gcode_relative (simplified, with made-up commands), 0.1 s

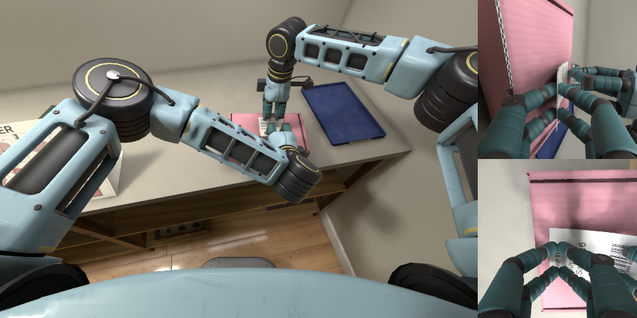R 552 -102 105, 0 0 -100, -100 0 0, 0, tips 19 -6 130, 19 7 130, -19 8 130, -19 -5 130. L 465 -103 114, 86 0 -51, 51 0 86, 0, tips 19 6 130, 19 -5 130, -19 -6 130, -19 6 129. Base. Head 0 58. Camera 123 -1 535, 53 0 -85, 0 -100 0

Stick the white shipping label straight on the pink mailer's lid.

T1 G91 G1 X-0.3 Y0.2 Z-1.7
T2 G91 G1 X-0.6 Y-0.4 Z0.2
